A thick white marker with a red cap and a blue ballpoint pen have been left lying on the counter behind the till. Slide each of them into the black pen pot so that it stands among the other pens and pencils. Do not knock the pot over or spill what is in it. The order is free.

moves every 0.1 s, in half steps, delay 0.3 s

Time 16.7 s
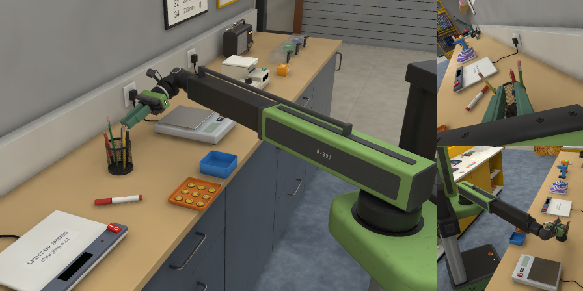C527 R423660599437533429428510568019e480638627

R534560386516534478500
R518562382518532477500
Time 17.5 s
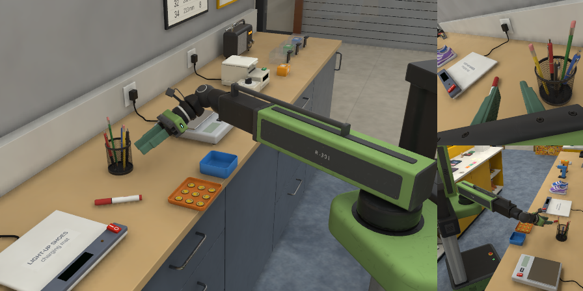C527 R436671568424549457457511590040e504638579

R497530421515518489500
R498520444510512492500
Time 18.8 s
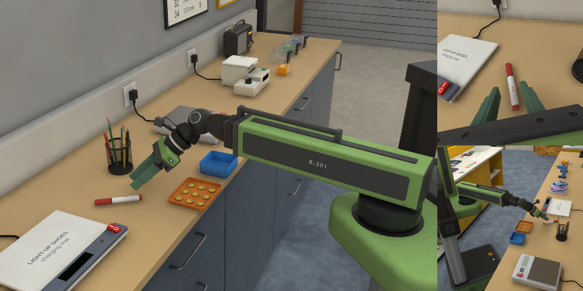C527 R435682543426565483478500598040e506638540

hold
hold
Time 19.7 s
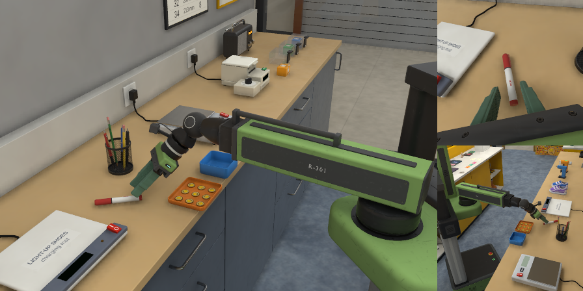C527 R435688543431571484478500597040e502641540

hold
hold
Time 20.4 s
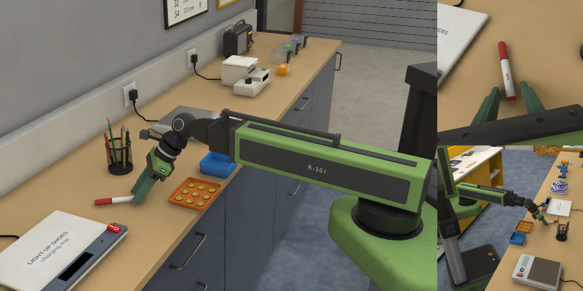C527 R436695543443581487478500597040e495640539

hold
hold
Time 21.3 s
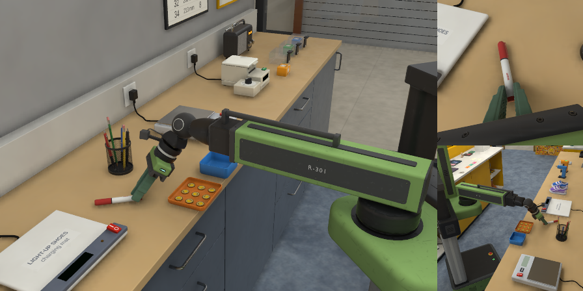C527 R435695543442581487478500597016e496640539

R461462534579492523500
R457472537591490508500
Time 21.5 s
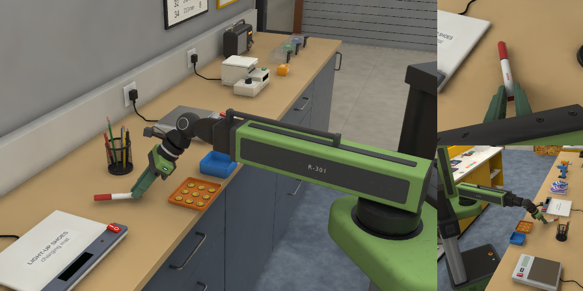C527 R435692543438578486478499597016e499640539

R461472536594490499500
R466468532592490493500
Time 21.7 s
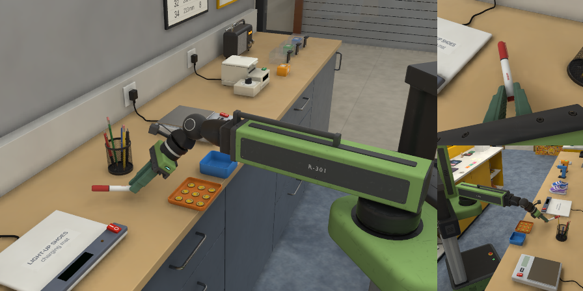C527 R433686545428569495477483596016e503640536

R471462528589492488500
R473460526585494483500
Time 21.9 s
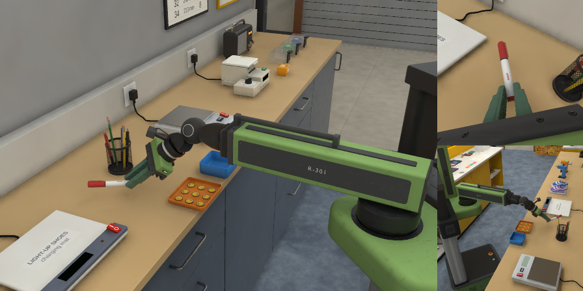C527 R430684548425566510476459588016e502640530

R473456526582496480500
R472454524580498474500
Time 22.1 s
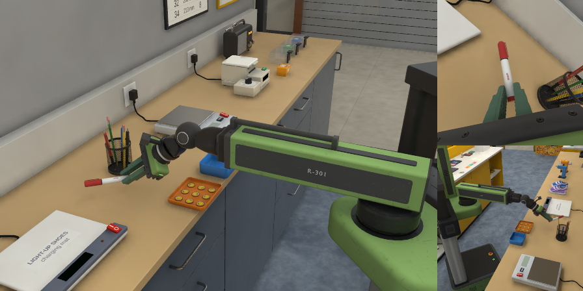C527 R427682551426562525472437573016e500640524

R472452524578502468500
R471452520579508459500
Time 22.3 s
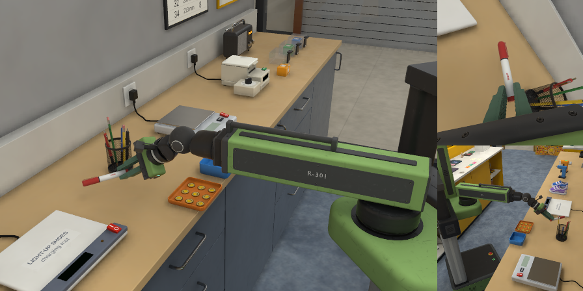C527 R425679553428558539467423555016e496640519

R472448518579512451500
R473448515578516441500
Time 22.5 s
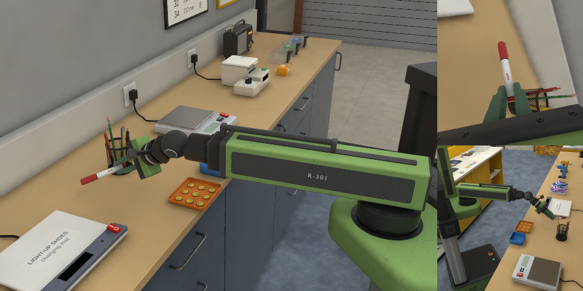C527 R423676555431552550461415536016e492640514

R477444512573520434500
R480444509567526428500
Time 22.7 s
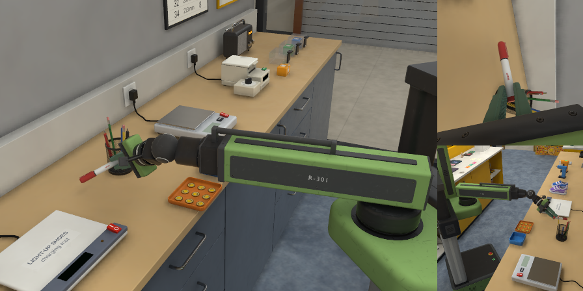C527 R420672557437547562452414517016e486640509

R483440506561530423500
R487434504556534421500
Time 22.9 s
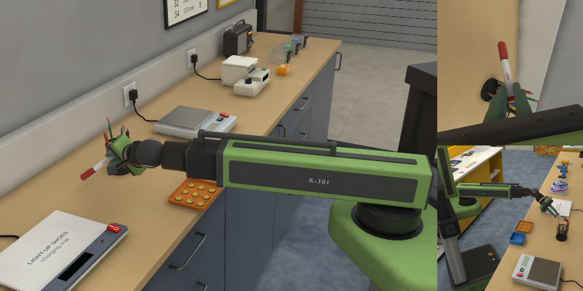C527 R418669558444543571443418504016e478640504

R489428504552536420500
R492424507544536422500
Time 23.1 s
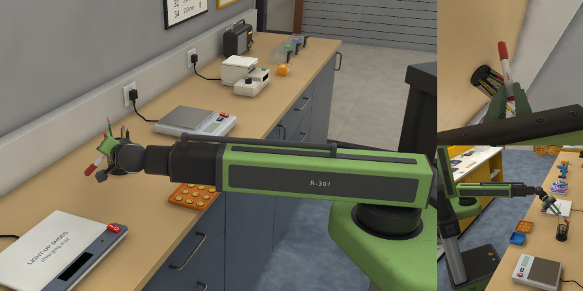C527 R416664559460534585424436490016e467640499

R494426508538536429500
R498440507526530445500
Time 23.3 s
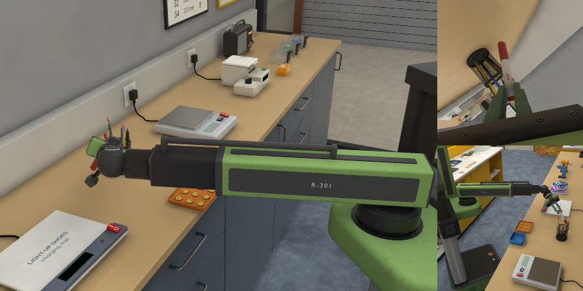C527 R415659560476527593410457489016e456640495

R499454504519522462500
hold
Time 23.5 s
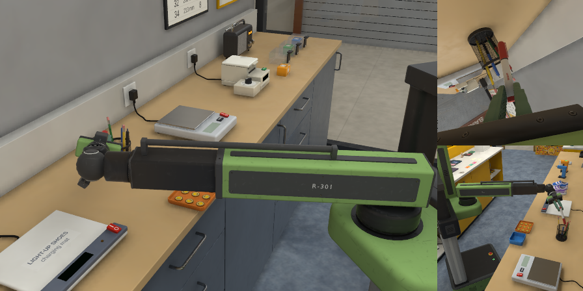C527 R414652560491518598402480495016e445640493

hold
hold
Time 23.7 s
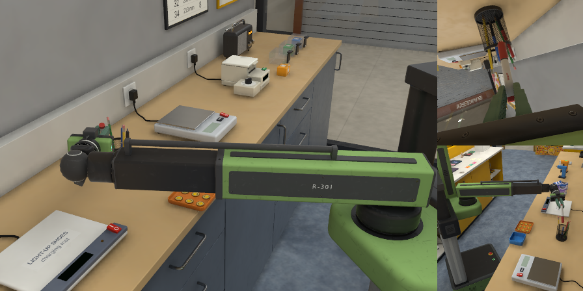C527 R414648561501511599400495501016e437640492

hold
hold
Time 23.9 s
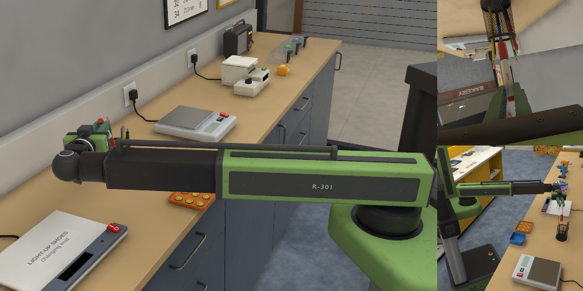C527 R414644561508505600401506508016e433640493

R501498515502500499500
R502498531
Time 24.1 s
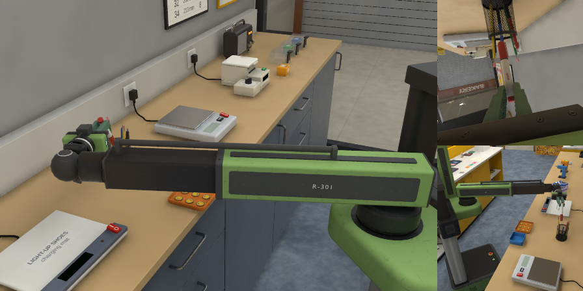C527 R414644561509505599401507508016e433640493

R505504555499500498500
R507514572494500500500
R507534572485500501500
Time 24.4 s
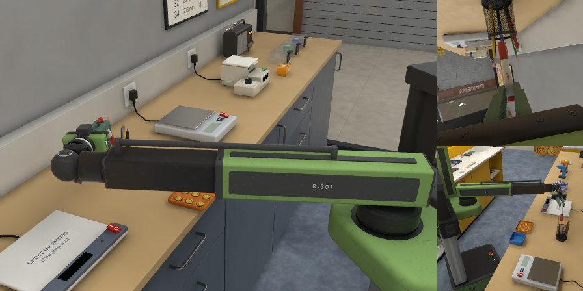C527 R414644562509505600401507508016e433640493

R503552562478500503500
R503564547473500502500
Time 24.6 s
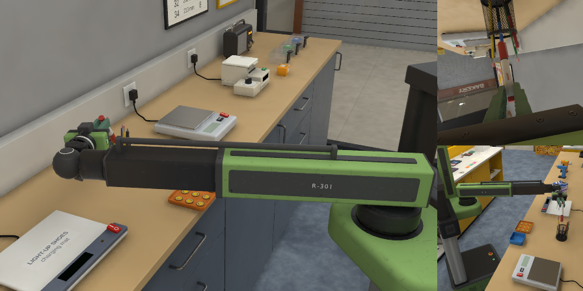C527 R414644565509505600401507508016e433640496

R501570535470500504500
R500572527469500502500
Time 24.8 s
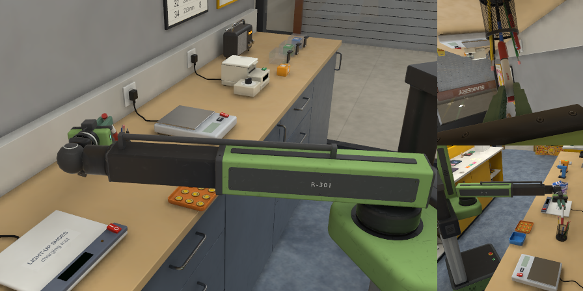C527 R415645572509507599401508508016e433640502

R499572521469500502500
R498566520472500503500
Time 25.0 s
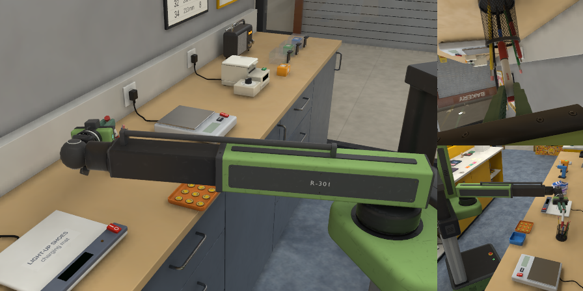C527 R415650576509515598401507508016e434640506

R499556517476500504500
R499542511482500502500
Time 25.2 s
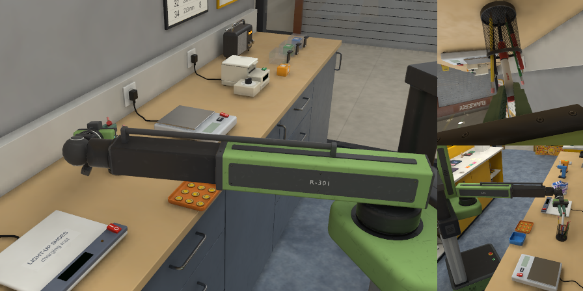C527 R415656579509523597401507507016e434640510

R500528506488498502500
R499516503
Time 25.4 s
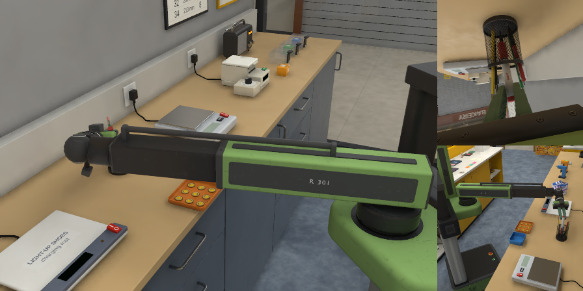C527 R415662581509532594401507507016e434640513

hold
R500502500500500500500
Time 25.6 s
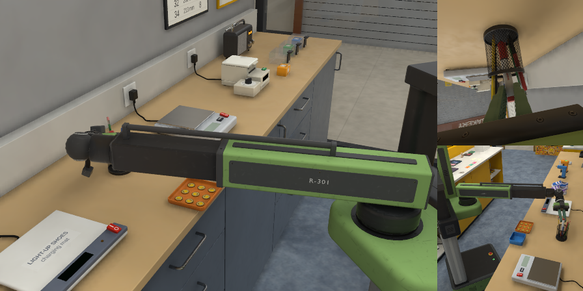C527 R415666582508538592400507506016e434640515

hold
hold
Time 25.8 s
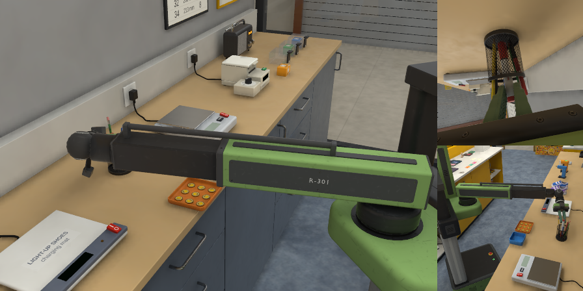C527 R415667582508540591400506506016e434640516

R500500500500500500511
hold
hold
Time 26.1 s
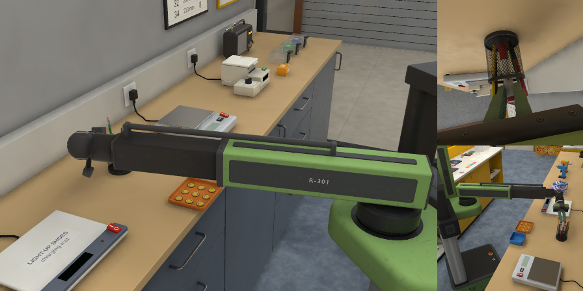C527 R415668582508541591400506506016e434640516

hold
hold
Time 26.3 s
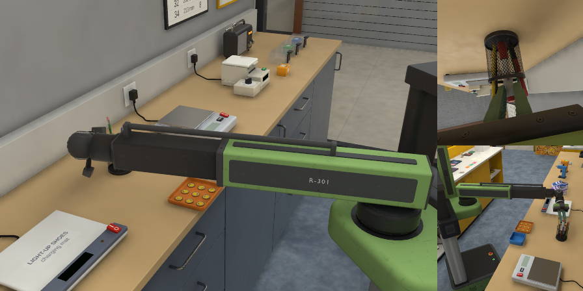C527 R415668582508540591400506506022e434640516

hold
R499488490506500498500
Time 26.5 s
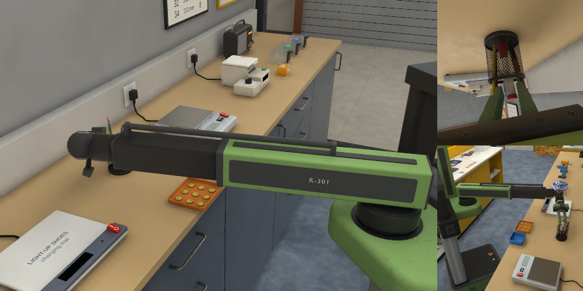C527 R415668582508541591400506506027e434640516

R497472478514500498500
R496446457525500498500
R495426439533500498500
R494416418537500496500
